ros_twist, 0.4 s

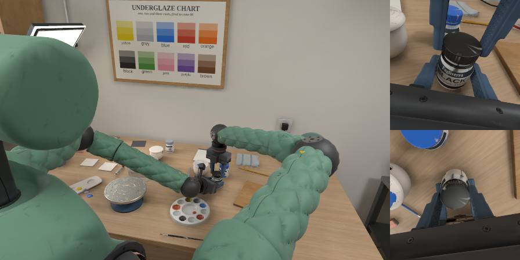R 915 1 826, 0 0 -100, -18 -98 0, 45. L 912 2 778, 91 -24 -34, -26 -97 -1, 52. Base. Camera -60 -326 1501, 83 38 -40, 43 -90 2

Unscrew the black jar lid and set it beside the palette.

right_twist: {linear: {x: 0.001, y: 0.000, z: 0.007}, angular: {x: 0.00, y: 0.00, z: 1.15}}
right_gripper: {position: 0.036}
left_twist: {linear: {x: 0.000, y: 0.000, z: 0.000}, angular: {x: 0.00, y: 0.00, z: 0.00}}
left_gripper: {position: 0.042}
cmd_vel: {linear: {x: 0.000, y: 0.000}, angular: {z: 0.000}}
